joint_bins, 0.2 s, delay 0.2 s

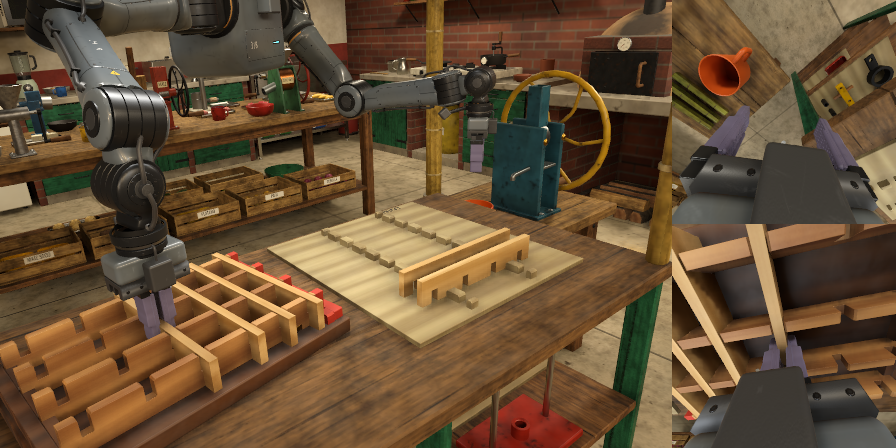R joints 91 96 -121 68 -61 11 93, 229 -756 56, 0 0 -100, -46 -89 0, 11. L joints 35 -7 -12 67 6 -103 8, 607 117 68, 0 0 -100, 0 -100 0, 94. Torso joints 503. Base. Camera 661 -1262 435, -29 88 -36, 95 29 -6

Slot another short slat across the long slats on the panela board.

128 128 128 128 128 128 128 77 128 128 128 128 128 128 128 255 128 128 128 128
